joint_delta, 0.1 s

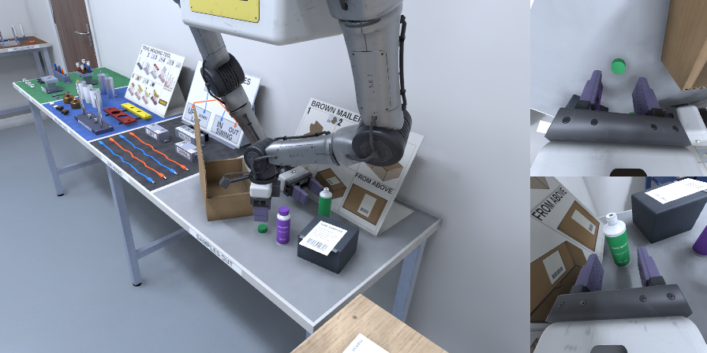R joints -27 16 -79 40 -6 58 158, -233 -36 62, 2 98 -18, 100 -2 0, 55. L joints -27 4 -69 83 -26 -71 27, -60 -61 68, 1 0 -100, -75 -66 -1, 50. Torso joints 676. Base. Camera 530 619 688, -58 -65 -49, -75 66 0

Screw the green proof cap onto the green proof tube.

R500501500502500498501500 L502500500494500507502500 B500500500
